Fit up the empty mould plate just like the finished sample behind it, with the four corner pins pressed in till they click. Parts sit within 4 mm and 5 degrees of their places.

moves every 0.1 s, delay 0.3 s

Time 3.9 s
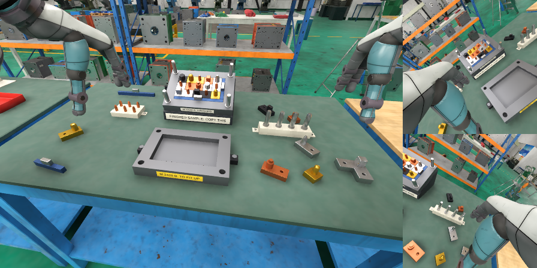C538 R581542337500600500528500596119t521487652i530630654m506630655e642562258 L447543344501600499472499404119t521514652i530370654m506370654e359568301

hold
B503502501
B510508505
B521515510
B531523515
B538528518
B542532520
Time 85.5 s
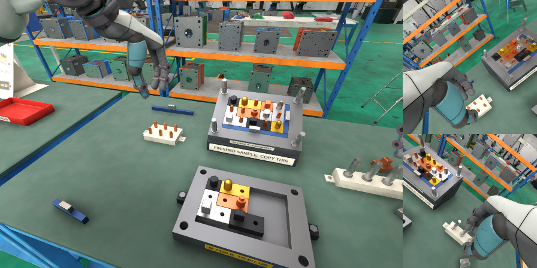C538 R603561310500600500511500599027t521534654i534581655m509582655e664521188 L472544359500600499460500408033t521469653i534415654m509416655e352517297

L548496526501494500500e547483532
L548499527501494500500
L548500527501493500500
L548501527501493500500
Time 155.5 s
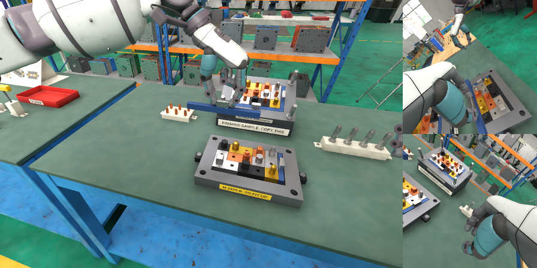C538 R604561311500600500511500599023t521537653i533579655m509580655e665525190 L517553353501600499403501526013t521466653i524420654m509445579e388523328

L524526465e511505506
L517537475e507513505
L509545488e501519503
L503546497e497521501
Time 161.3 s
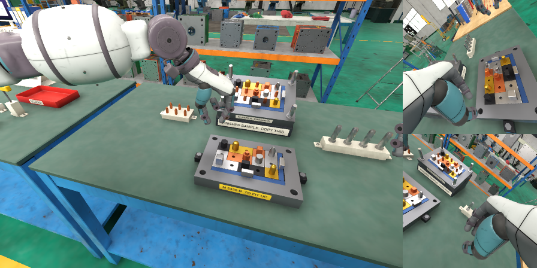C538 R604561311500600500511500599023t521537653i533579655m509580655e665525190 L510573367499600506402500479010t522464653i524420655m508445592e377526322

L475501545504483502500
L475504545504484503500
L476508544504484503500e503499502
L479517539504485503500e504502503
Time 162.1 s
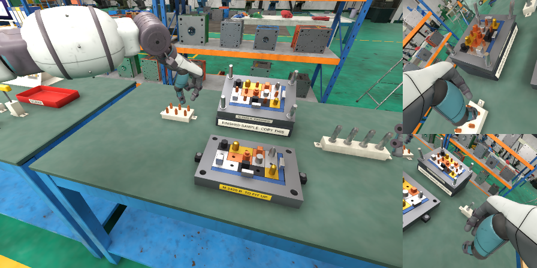C538 R604561312500600500511500599023t521537653i533579655m509580655e665525190 L488577405488599512424499435010t522464653i524420655m508445592e376525321

L500504500501500500500
hold
hold
L501506501
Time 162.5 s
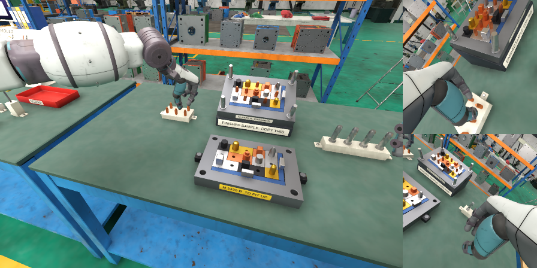C538 R604561311500600500511500599023t521537653i533579655m509580655e665525190 L485586411486598513428499430011t522464653i524420655m508445592e377528322

L502512502
L502516501
L501516500t500498500i500502500
L500514500t500495500i500505500
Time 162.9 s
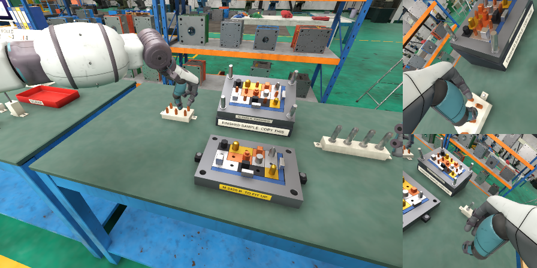C538 R604561312500600500511500599023t521537653i533579655m509580655e665525190 L485587411486598513428499430011t522464653i524420655m508445592e377529322

L500509500
L500504500t499495500i500505500
Lt500496500i501505500
Lt500496500i501505500
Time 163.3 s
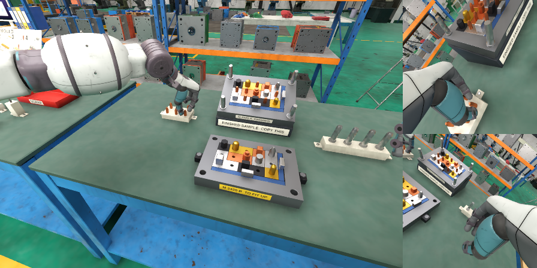C538 R604561311500600500511500599023t521537653i533579655m509580655e665525190 L485593411486598513428499430008t522462653i524422655m508445592e378532323

Lt500496500i501505500
Lt500498499i500503499
Lt501495498i501506498m500501498
Lt501493497i501507497m501500496
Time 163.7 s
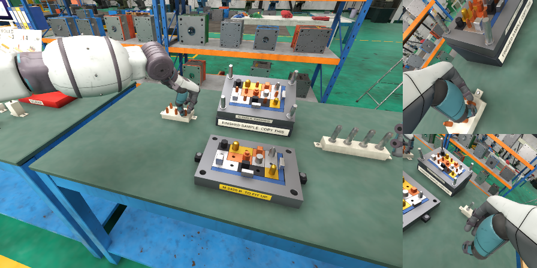C538 R604561312500600500511500599023t521537653i533579655m509580655e665525190 L485594411486598513428499430001t521458653i524428655m508445592e378532323

Lt501492498i501507498
Lm500500496
L500499500m500500496
L500494500m500500496e499494499
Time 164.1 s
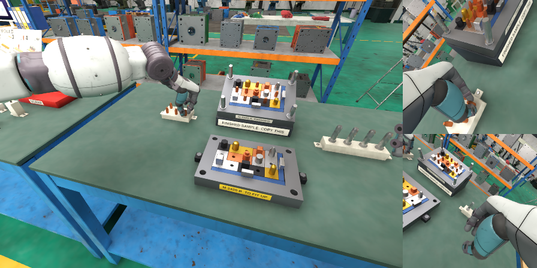C538 R604561311500600500511500599023t521537653i533579655m509580655e665525190 L485594411486598513428499430000t522457653i525429655m508446591e378532322

L500486500
L500475500m500500496
L501467498
L505458494e501483499
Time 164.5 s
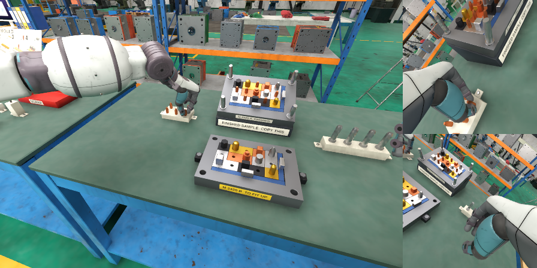C538 R604561311500600500511500599023t521537653i533579655m509580655e665525190 L485593411486598513428499430000t521456653i524429655m509445585e378531322

L511455488m500500497e505479501
L521461479e508481503
L529471470500499500500e510485504
L533480465m500499499e511488505
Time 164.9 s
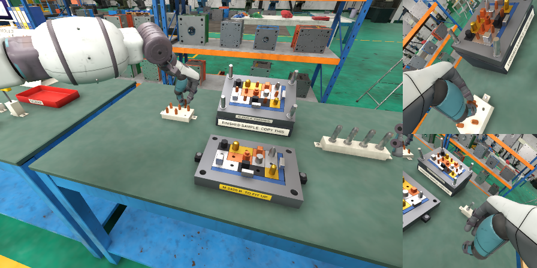C538 R604561311500600500511500599023t521537653i533579655m509580655e665525190 L486580410486598513428500430000t521456653i524429655m509445582e378526322

L534485463500498500500e513488506
L535491462e517489508
L536495462499499501500e518491509
L536498462499499501500e522490510
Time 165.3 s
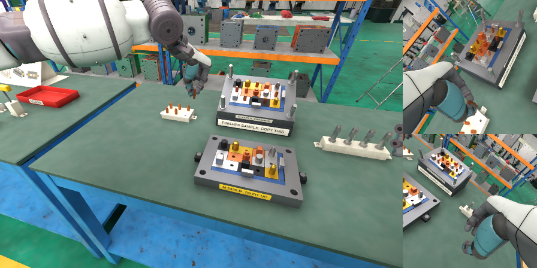C538 R603561311500600500511500599023t521537653i533579655m509580655e665525190 L497566399486598514429500430000t521456653i524429655m509445579e381519323

L537499462500498500500e523490510
L536500461e527492511
L536501461499499500500e527492511
L536503462499499500500e531491511
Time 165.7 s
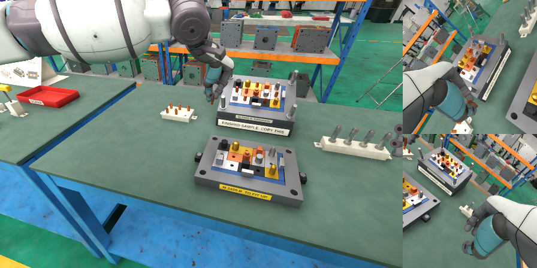C538 R604561311500600500511500599023t521537653i533579655m509580655e665525190 L512563382486598513430500428000t521456653i524429655m509444579e389515327

L536506462e533493511
L536509462500499500500e536495511
L535512463500498500500e539497511
L533518465e538502511
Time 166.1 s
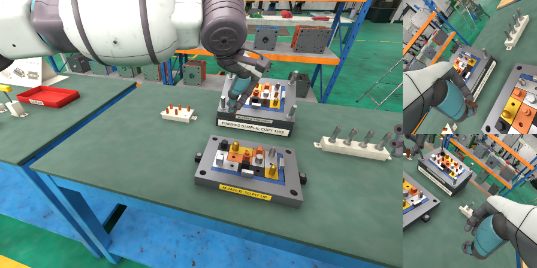C538 R604562312500600500511500599023t521537653i533579655m509580655e665525190 L528564365486598513432500427000t521456653i524429655m509444579e401511332

L531523467e537506510
L526531473500499500500e533510509
L519536480e527515508
L511531489e515513505
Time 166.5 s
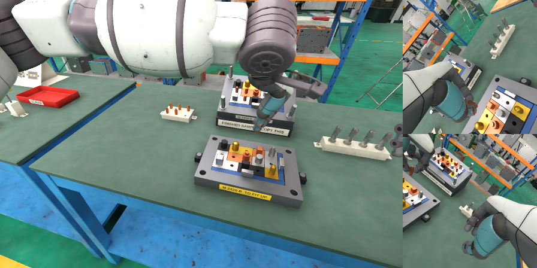C538 R604562312500600500511500599023t521537653i533579655m509580655e665525190 L543570349485598513434500425000t521456653i524429655m509444579e417511337

L504522495
L500511499
hold
hold
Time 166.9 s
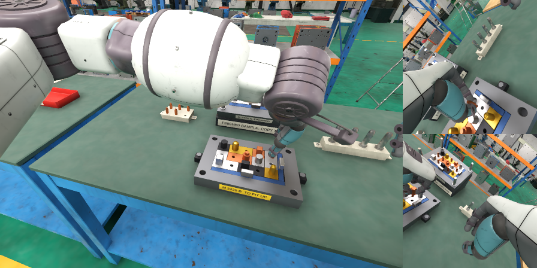C538 R603562311500600500511500599023t521537653i533579655m509580655e665525190 L552583340485598513434500424000t521456653i524429655m509444579e429515340

L500500500
L500500500500500499500
L499501499501500498500
L498502498502500497500
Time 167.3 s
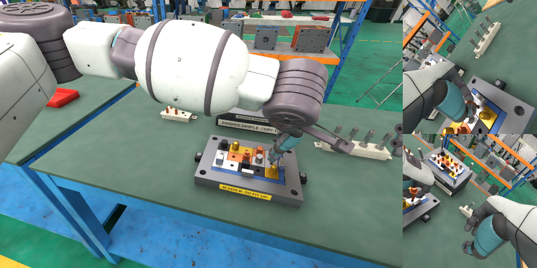C538 R604561311500600500511500599023t521537653i533579655m509580655e665525190 L552586340485598513434500425000t521456653i524429655m509444579e429517340

L498502498503501496500
L498502499503501496500
L499502500
L500503499
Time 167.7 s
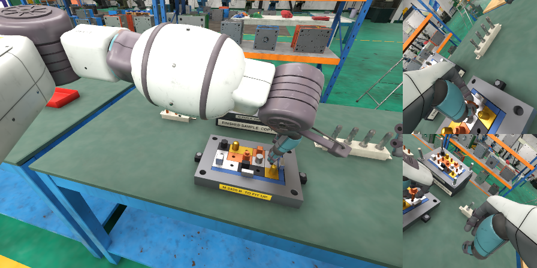C538 R604561311500600500511500599023t521537653i533579655m509580655e665525190 L552586339489598515434504425000t521456653i524429655m509444579e428518340

L501503500
L500503500
L500502500
hold
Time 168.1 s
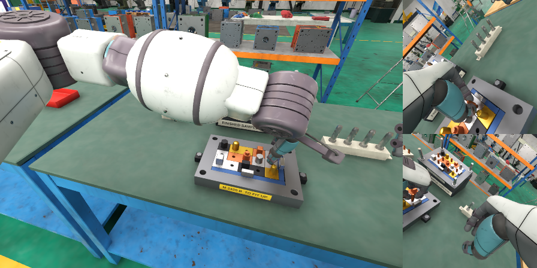C538 R604561311500600500511500599023t521537653i533579655m509580655e665525190 L551587339491598517434507425000t521456653i524429655m509444579e426520340

hold
L500502500
L500505500
L500506500
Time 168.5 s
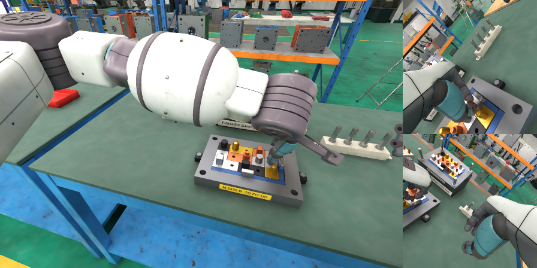C538 R604561311500600500511500599023t521537653i533579655m509580655e665525190 L551588339491598517434507425000t521456653i524429655m509444579e426520340

L500505500t501495499i501506498
Lt500499500i500502500
Lt501501500i500499500
hold
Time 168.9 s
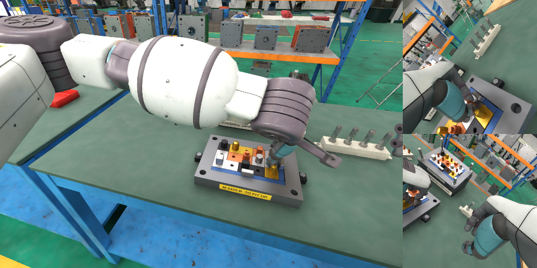C538 R604561311500600500511500599023t521537653i533579655m509580655e665525190 L551590339491598517434507425000t521456653i524429655m509444579e426521340

Lt501502500
Li500499500
L500499500t501502500
L500490500t501506500i499496499e499492499
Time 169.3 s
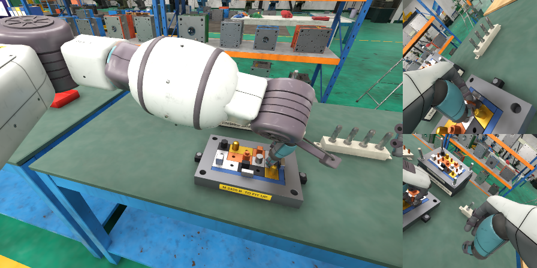C538 R604561311500600500511500599023t521537653i533579655m509580655e665525190 L551590339491598517434507425001t521457653i524427655m509444579e426521340

L499478500500499500500t501509500i499492499m500502504e500483497
L497465503500498500500t500506500i499493499m500501505e496479496
L493456509500496500500t500502500i499496500m500501509e492476494
L486458518500492501500m500499506e489479494
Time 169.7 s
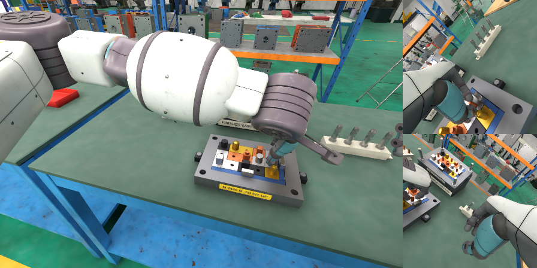C538 R603561311500600500511500599023t521537653i533579655m509580655e665525190 L551587339491598517434507425005t521461653i524425655m509444579e426520340

L480461527500488501500t500499500m500500504e487480493
L475468533499485501500i500501500m500500503e485483493
L472475537499483501500m500500503e486486493
L470481540499481501500e487489494
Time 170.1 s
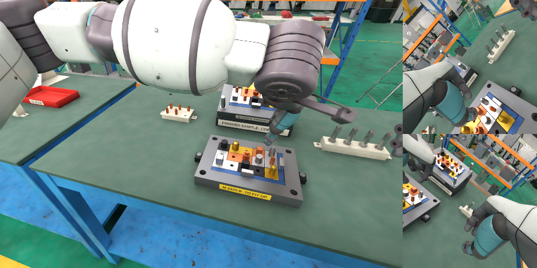C538 R604562312500600500511500599023t521537653i533579655m509580655e665525190 L547570345489598516441507420012t521465653i523419655m509445588e423511338

L469487541499481501500m500500503
L468491543500480501500
L467496543500480501500e493500498
L467498543500480501500e494499498
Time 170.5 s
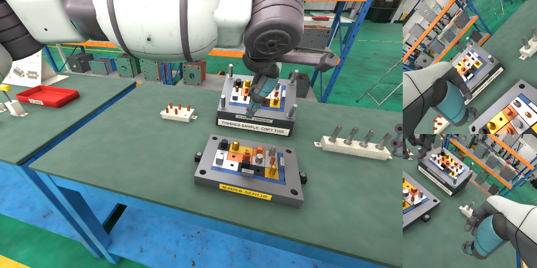C538 R603561311500600500511500599023t521537653i533579655m509580655e665525190 L534560361485598510464504407011t521464653i523420655m509445591e416505335

L467500544499480502500e496500499
L467503544499480502500e498502500
L467504544500481501500e500504501
L467507543500481501500e499505501
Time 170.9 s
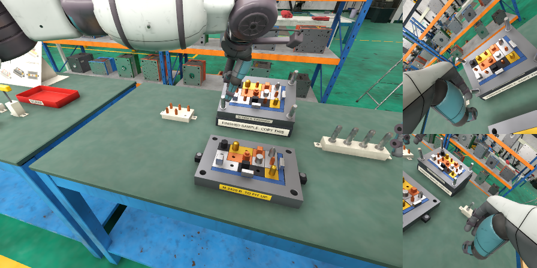C538 R604562312500600500511500599023t521537653i533579655m509580655e665525190 L520558379483598504493503400011t521464653i523420655m509446593e412505334

L467510543500480501500e504506503
L468514542500481501500e506508504
L469519541500482501500e508510505
L471527538500483501500
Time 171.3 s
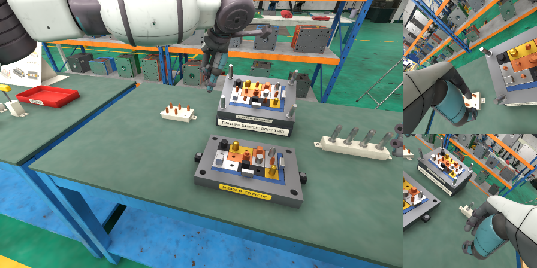C538 R604561311500600500511500599023t521537653i533579655m509580655e665525190 L505559398482598497522501402011t521464653i523420655m509446593e411507334

L475533534500485500500
L480540526500488500500
L486542518501492501500e506518505
L493536509501496501500
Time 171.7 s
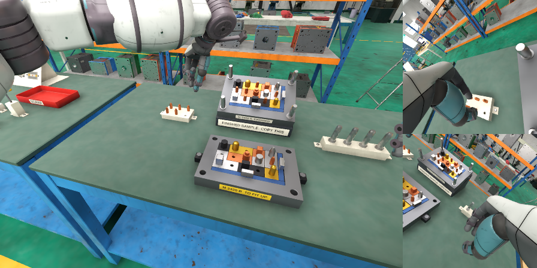C538 R604562312500600500511500599023t521537653i533579655m509580655e665525190 L493568414483598490547499412011t521464653i523420655m509446593e414511336

L499526504
L500514501
L500505500
hold
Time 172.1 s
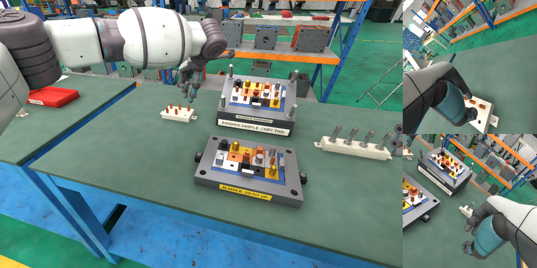C538 R604561311500600500511500599023t521537653i533579655m509580655e665525190 L487584421484598488556499417011t521464653i523420655m509446593e416519338

hold
L500506501
L500511501
L500515501
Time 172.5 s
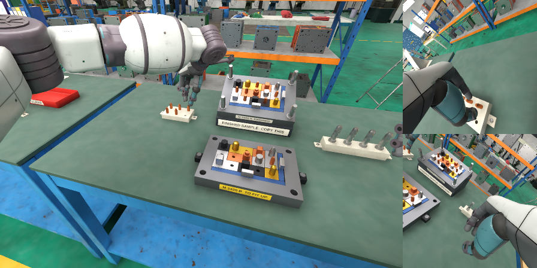C538 R604561312500600500511500599023t521537653i533579655m509580655e665525190 L487586421484598489556500417011t521464653i523420655m509446593e416521338

L500515501t500499500
L500513500t500496500i500504500
L500509500
L500505500t500496500
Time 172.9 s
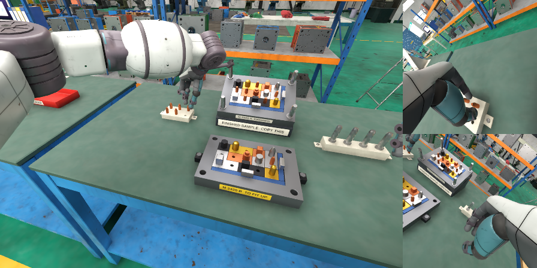C538 R604561312500600500511500599023t521537653i533579655m509580655e665525190 L487591421484598489556500417011t521464653i523420655m509446593e416523338

Lt500497500i501504500
Lt500497500i501504500
Lt500497500i501504500
Lt500497500i500504500
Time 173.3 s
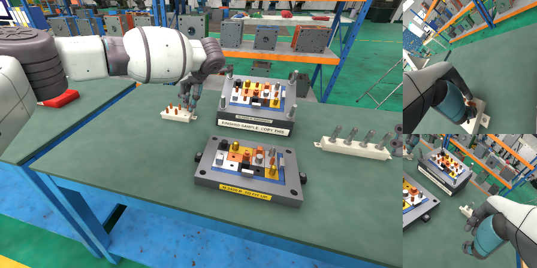C538 R604561312500600500511500599023t521537653i533579655m509580655e665525190 L487594421484598489556500417004t522460653i524424655m509446593e416525339

Lt500499500i500504500
Lt500499499i500502499
Lt500495498i501505498m500500497
Lt501493498m500501496
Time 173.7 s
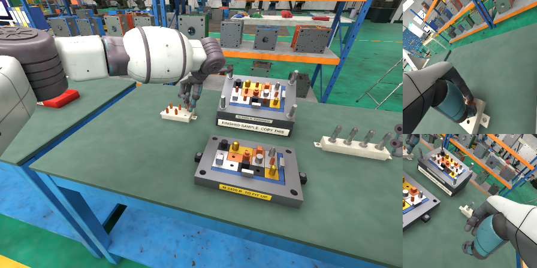C538 R604561312500600500511500599023t521537653i533579655m509580655e665525190 L487594421484598489556500417000t522458653i524428655m509446593e416526339

L500499500
L500493500m500500496e502492500
L501485499i501505499m500500496
L503474495m500500496
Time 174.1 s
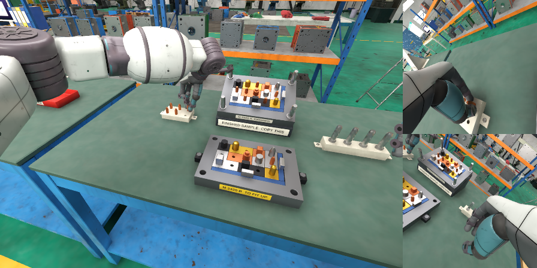C538 R604561312500600500511500599023t521537653i533579655m509580655e665525190 L487594421484598489556500417000t521457652i524429654m509446590e416526339

L507469488i501506498m500500496
L514469476
L521475465500500501500m500500496e502484498
L526482458e505487500
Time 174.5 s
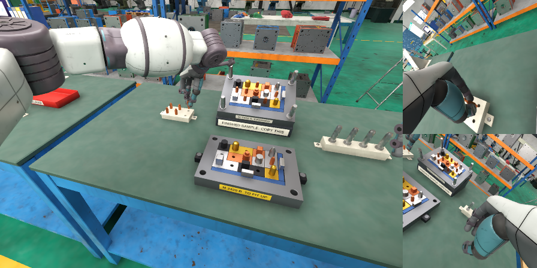C538 R604562312500600500511500599023t521537653i533579655m509580655e665525190 L488586420484598489556500417000t522456652i525428655m509446585e416522338

L528489455m500499497e509484499
L529495454e514471497
L529497454e517467496
L528499453m500499499e518478498
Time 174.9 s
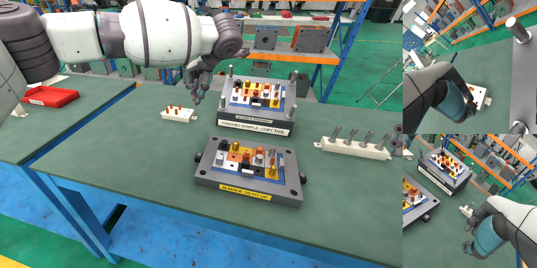C538 R604562312500600500511500599023t521537653i533579655m509580655e665525190 L498577404484598490556501417000t522457653i525429654m509446581e416516338

L528500453e520477497
L529501453e523481498
L529500454e524486499
L529501453e527479496
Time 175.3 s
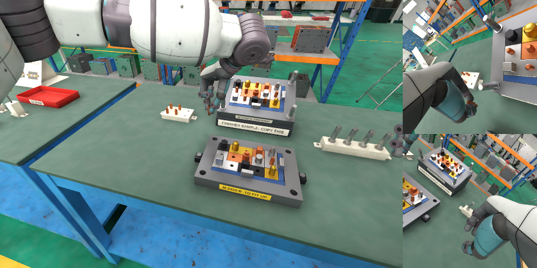C538 R604562312500600500511500599023t521537653i533579655m509580655e665525190 L509576385483598490556501417000t522457653i525429654m509445579e422505336

L528500453e529478495
L528500453e528486497
L529501454e530494499
L528501454e532494498
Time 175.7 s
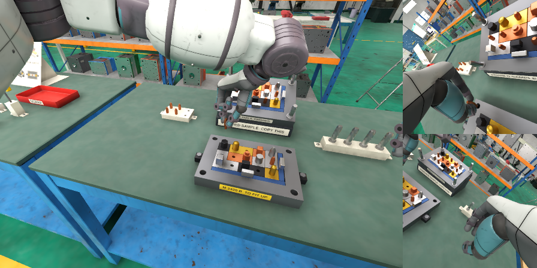C538 R604561311500600500511500599023t521537653i533579655m509580655e665525190 L522576364483598490556501417000t522457653i525429654m509444579e433496335

L528503454e536483492
L525510460e535485492
L519519468e530499497
L510524483e518509502
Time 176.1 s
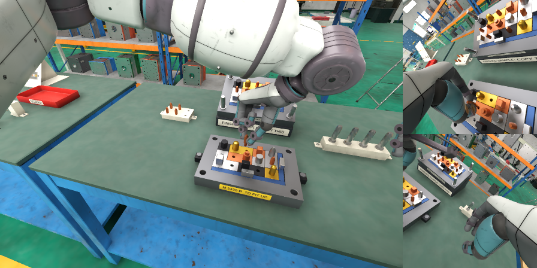C538 R604561311500600500511500599023t521537653i533579655m509580655e665525190 L533576344483598490556501417000t522457653i525429654m509444579e445492334

L503522496
L500512501
L500503500
hold
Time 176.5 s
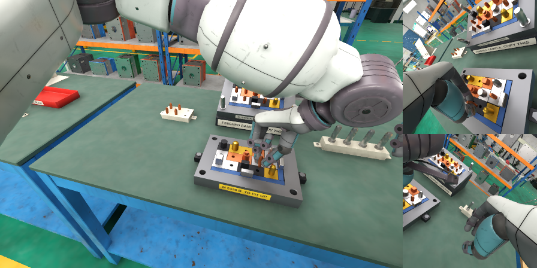C538 R603562312500600500511500599023t521537653i533579655m509580655e665525190 L540584333483598490556501417000t522457653i525429654m509444579e458490332

hold
L500501500501500500500
L500502501502500501500
L500502500502500502500
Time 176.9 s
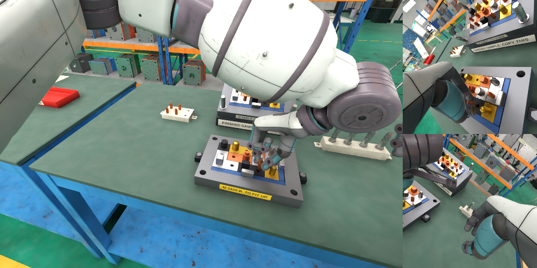C538 R604561312500600500511500599023t521537653i533579655m509580655e665525190 L540586333483598490556501417000t522457653i525429654m509444579e459491333

L500502499502500502500
L500502500
L500503500
L500503500
